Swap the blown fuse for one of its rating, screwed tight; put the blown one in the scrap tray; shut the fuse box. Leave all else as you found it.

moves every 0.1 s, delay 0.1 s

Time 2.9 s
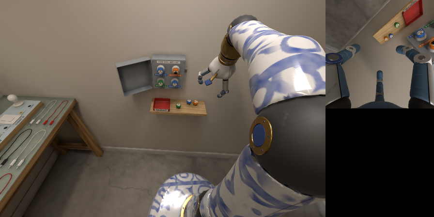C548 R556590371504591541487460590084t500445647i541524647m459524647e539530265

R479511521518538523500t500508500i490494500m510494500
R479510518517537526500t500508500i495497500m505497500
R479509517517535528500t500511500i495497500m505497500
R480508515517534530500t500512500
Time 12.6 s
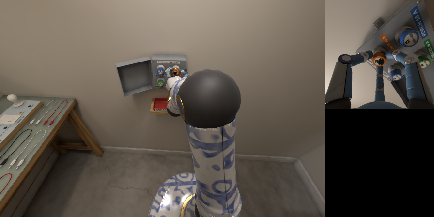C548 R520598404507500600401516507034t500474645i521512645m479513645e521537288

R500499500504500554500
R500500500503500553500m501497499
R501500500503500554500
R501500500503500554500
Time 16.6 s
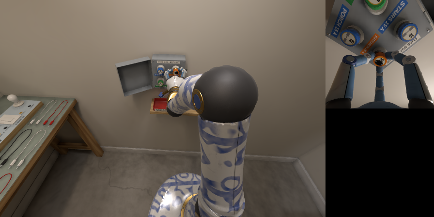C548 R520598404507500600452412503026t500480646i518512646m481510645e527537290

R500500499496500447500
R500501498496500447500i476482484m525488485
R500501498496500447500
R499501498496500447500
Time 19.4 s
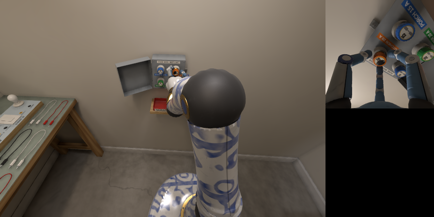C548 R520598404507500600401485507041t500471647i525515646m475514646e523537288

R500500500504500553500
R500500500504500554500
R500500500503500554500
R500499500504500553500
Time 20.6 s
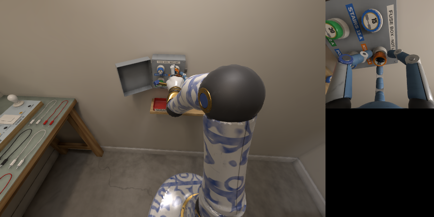C548 R520598404507500600585447494041t500471647i525515646m475514646e530536290

R500499500504500553500
R500500500504500553500
R500500500504500554500
R500500500504499554500
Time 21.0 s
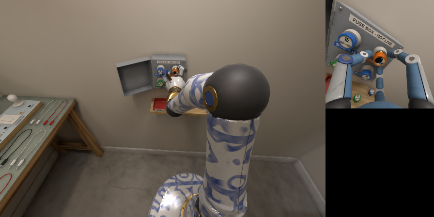C548 R520598404507500600596525493041t500471647i525515646m475514646e533536291

R500499500503499551500t500503500i498499500m501499500
R500500500502500542500t500505500i493496500m506497500
R500500500502500530500t500505500i496498500m508495500
R500500500501500515500t500505500i496497500m503498500
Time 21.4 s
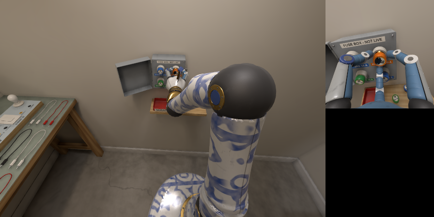C548 R520598404507500600571571495032t500476647i521512647m479512646e535536291

R500500500500500503500t500505500i500499500m504498500
R500499500500500497500t500506497i491495496m508496496
R501500500500500493500t500515492i479489489m519489489
R501500500499500485500t500521488i471484482m527484482
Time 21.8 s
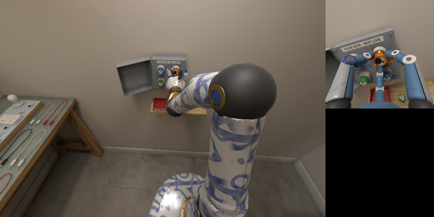C548 R520598404507500600572570495027t500479646i519511646m481511646e535536291

R500500499498500476500i473485483
R500500498498500463500t500522489i473484482m528486482
R500500498497500452500
R500500498496500447500t500522488m529486481
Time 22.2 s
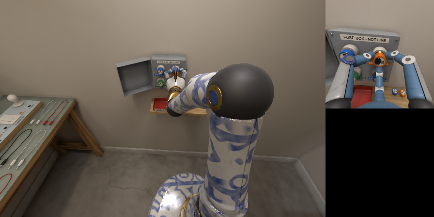C548 R520598404507500600599514493026t500479646i517511646m481510645e533536291

R500500498496500447500
R500500498497500447500
R500500498497500447500
R500500498496500446500
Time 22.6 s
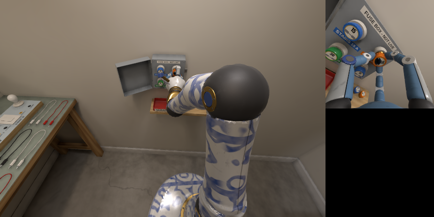C548 R520598404507500600585447494026t500479645i517511646m481510645e531536290

R500500498496500446500
R500500498496500446500i473482481
R500500498496500446500
R500500498496500447500
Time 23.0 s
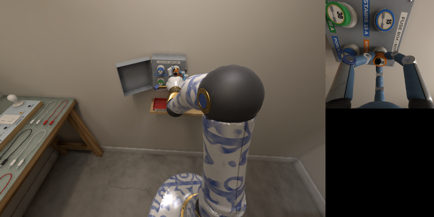C548 R520598403507500600511401499026t500479645i518511646m481510645e529536289

R500500498497500447500
R500500498497500447500
R500500498496500446500
R500500498496500446500m530487481
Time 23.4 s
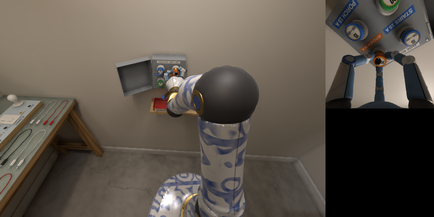C548 R520598403507500600445417504026t500480645i518511646m481510645e527536289

R500500498496500445500
R500500498496500446500
R500500497496500446500
R500500497497500446500
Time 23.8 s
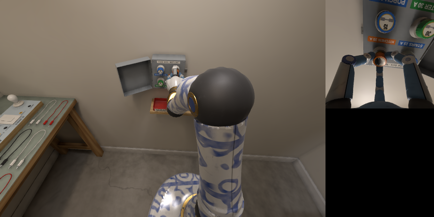C548 R520598403507500600402483507026t500480645i518511646m481510645e525536288

R499500497497500447500e490501497
R499500497496501447500
R499500497496501446500
R500501497497500446500
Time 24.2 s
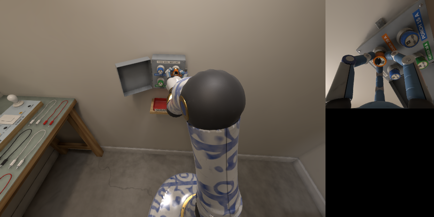C548 R520598403507500600425566505026t500479645i518511646m482510645e521537287

R500501496497500447500
R500501496497500457500
R500501496497500469500
R500501496499500484500
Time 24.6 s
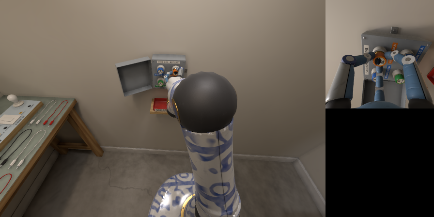C548 R520598403507500600470595502026t500479645i518511646m482510645e518537286

hold
R500500501500500499500t499519491i475484484m527488484
R500499501t499514493i481487488m522491488
hold
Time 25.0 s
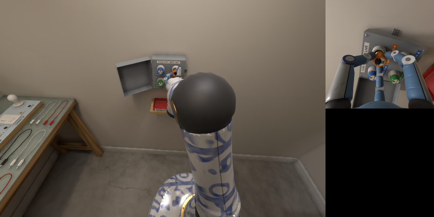C548 R520598402507500600474597502026t500479645i518511646m482511645e518537286

Ri480487488
Rt499515493
R500500497
R500500492
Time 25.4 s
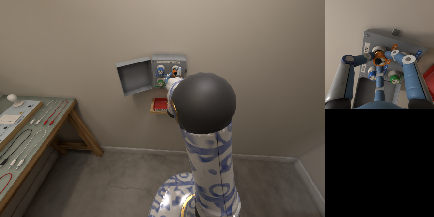C548 R520598402507500600474597502026t500479645i519510646m482511645e518537285

R498500488500500501500
R495502484500498503500
R489506485498494508500
R482512489497489514500
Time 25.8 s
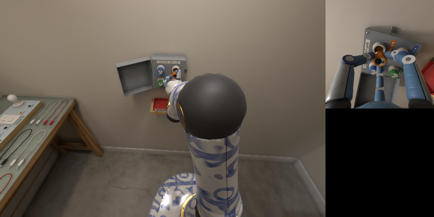C548 R518600396503501600468595500026t500479645i519511646m482511645e521535282

R475517493495485520500
R470520497492482523500t499516492i477487486m522489487
R469522498489481525500t499518491i474486484m525487485
R468524499486482526500t499521489i471484481m528485482
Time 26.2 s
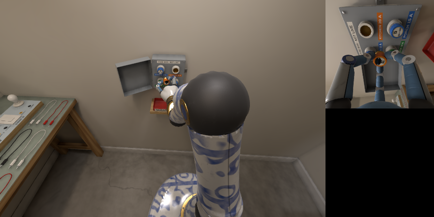C548 R505608394477509597442579479026t500479645i519511646m482511645e522536286

R470526501482485528500t499522489i470483480m529485481
R475528502478489528500
R481530503475495527500
R488530504473502526500
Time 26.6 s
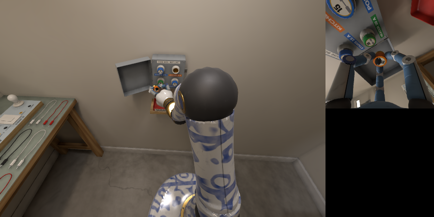C548 R493621394456522587422538451026t500480645i518511646m482511645e522539294

R495529504472509525500
R501527504472514523500
R504526504474517521500
R507526504475521520500
